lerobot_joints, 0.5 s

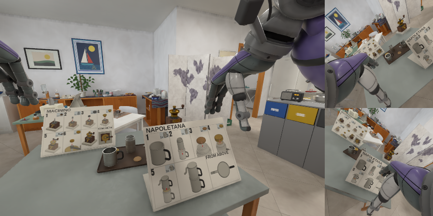R joints 140 52 -52 112 -93 115 -125, 445 -214 379, 0 0 -100, 100 0 0, 96, tips 15 -12 123, 21 106 124, 4 106 125, -13 107 122. L joints 149 47 -58 103 88 -115 53, 457 195 420, 0 0 -100, -100 0 0, 96, tips 15 12 123, 21 -106 124, 4 -106 125, -13 -107 122. Torso joints 329. Base. Head -12 13. Camera 203 -20 462, 95 -20 -23, -21 -98 0
{"right_j1.pos": 140.3, "right_j2.pos": 52.3, "right_j3.pos": -51.6, "right_j4.pos": 112.2, "right_j5.pos": -93.1, "right_j6.pos": 115.2, "right_j7.pos": -124.8, "right_grip.pos": 100, "right_thumb_x.pos": 14.9, "right_thumb_y.pos": -12.0, "right_thumb_z.pos": 123.1, "right_index_x.pos": 21.1, "right_index_y.pos": 105.6, "right_index_z.pos": 124.2, "right_middle_x.pos": 3.9, "right_middle_y.pos": 106.3, "right_middle_z.pos": 125.3, "right_ring_x.pos": -12.5, "right_ring_y.pos": 106.7, "right_ring_z.pos": 121.6, "left_j1.pos": 149.0, "left_j2.pos": 46.7, "left_j3.pos": -57.6, "left_j4.pos": 102.7, "left_j5.pos": 87.6, "left_j6.pos": -115.3, "left_j7.pos": 53.4, "left_grip.pos": 100, "left_thumb_x.pos": 15.0, "left_thumb_y.pos": 12.0, "left_thumb_z.pos": 123.1, "left_index_x.pos": 21.1, "left_index_y.pos": -105.7, "left_index_z.pos": 124.2, "left_middle_x.pos": 4.0, "left_middle_y.pos": -106.2, "left_middle_z.pos": 125.3, "left_ring_x.pos": -12.5, "left_ring_y.pos": -106.9, "left_ring_z.pos": 121.5, "t1.pos": 328.8, "forward.pos": 0.0, "left.pos": 0.0, "turn_left.pos": 0.0, "pan.pos": -11.9, "tilt.pos": 13.1}

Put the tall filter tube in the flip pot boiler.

{"right_j1.pos": 140.3, "right_j2.pos": 52.3, "right_j3.pos": -51.6, "right_j4.pos": 112.1, "right_j5.pos": -93.1, "right_j6.pos": 115.1, "right_j7.pos": -125.0, "right_grip.pos": 100, "right_thumb_x.pos": 14.9, "right_thumb_y.pos": -12.0, "right_thumb_z.pos": 123.1, "right_index_x.pos": 21.1, "right_index_y.pos": 105.6, "right_index_z.pos": 124.3, "right_middle_x.pos": 3.9, "right_middle_y.pos": 106.3, "right_middle_z.pos": 125.3, "right_ring_x.pos": -12.6, "right_ring_y.pos": 106.7, "right_ring_z.pos": 121.6, "left_j1.pos": 149.0, "left_j2.pos": 46.6, "left_j3.pos": -57.7, "left_j4.pos": 102.6, "left_j5.pos": 87.5, "left_j6.pos": -115.2, "left_j7.pos": 53.3, "left_grip.pos": 100, "left_thumb_x.pos": 15.0, "left_thumb_y.pos": 12.0, "left_thumb_z.pos": 123.1, "left_index_x.pos": 21.1, "left_index_y.pos": -105.7, "left_index_z.pos": 124.2, "left_middle_x.pos": 4.0, "left_middle_y.pos": -106.2, "left_middle_z.pos": 125.3, "left_ring_x.pos": -12.5, "left_ring_y.pos": -106.9, "left_ring_z.pos": 121.5, "t1.pos": 328.8, "forward.pos": 61.5, "left.pos": 68.2, "turn_left.pos": -8.9, "pan.pos": -11.9, "tilt.pos": 13.1}
